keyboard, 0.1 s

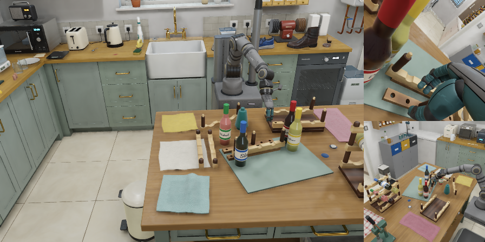R 410 765 1303, 0 100 -1, -8 -1 -100, 32, tips 13 17 104, 20 61 105, 5 62 105. Base. Camera 908, -2 51 86, 100 4 0

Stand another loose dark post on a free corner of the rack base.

> a18 s14 x1
